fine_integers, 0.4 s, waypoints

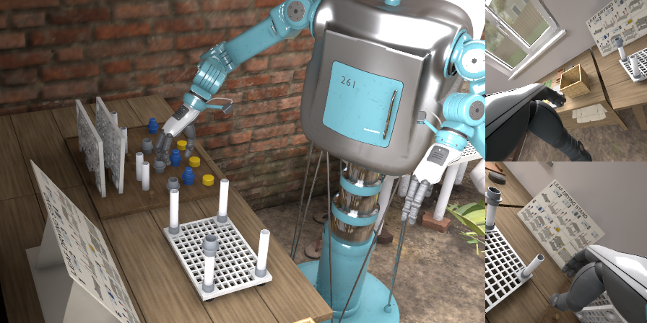R 464 -338 212, 1 1 -100, 96 -29 1, 46, tips 15 16 124, 21 78 125, 4 77 125. L 387 272 310, 0 0 -100, -100 0 0, 96, tips 15 12 123, 21 -106 124, 4 -106 125. Base. Camera 1481 524 1037, -71 -46 -53, -58 81 7
46446,-33808,21208,25187,18768,157,4631,1517,1618,12396,2120,7752,12548,417,7745,12510,38693,27192,30954,22200,-22208,22,9600,1514,1197,12310,2122,-10566,12424,411,-10619,12530,0,0,0

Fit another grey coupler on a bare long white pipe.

38309,-46026,17280,28181,13856,-33,4684,1528,1595,12396,2117,7796,12543,420,7750,12506,38680,27186,30961,22214,-22214,1,9600,1512,1197,12310,2122,-10566,12424,411,-10619,12530,-3,-9,0
